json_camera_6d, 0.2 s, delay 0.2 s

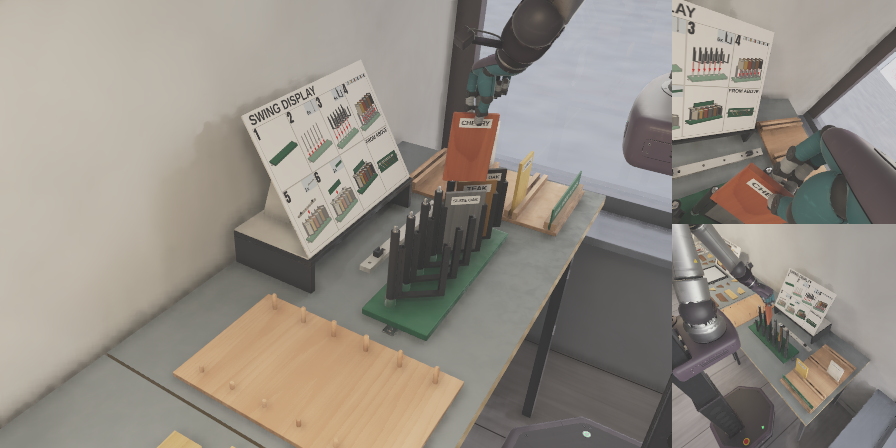R 258 -199 1135, -7 82 56, -13 -57 81, 2, tips 15 36 125, 25 55 126, 4 53 125, -10 43 55, -22 42 51. Base. Camera 773, 1 -85 -53
{"arm": {"position": [0.258, -0.199, 1.135], "rotation": [-0.988, 0.017, -0.152, -0.134, -0.569, 0.811], "gripper": 0.002, "thumb": [0.015, 0.036, 0.125], "index": [0.025, 0.055, 0.126], "middle": [0.004, 0.053, 0.125], "ring": [-0.010, 0.043, 0.055], "little": [-0.022, 0.042, 0.051]}, "base": [0.000, 0.000, 0.000]}

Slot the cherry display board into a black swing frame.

{"arm": {"position": [0.243, -0.146, 1.140], "rotation": [-0.989, 0.013, -0.146, -0.127, -0.570, 0.812], "gripper": 0.000, "thumb": [0.016, 0.060, 0.116], "index": [0.022, 0.046, 0.122], "middle": [0.005, 0.042, 0.119], "ring": [-0.010, 0.044, 0.055], "little": [-0.021, 0.042, 0.051]}, "base": [0.000, 0.000, 0.000]}
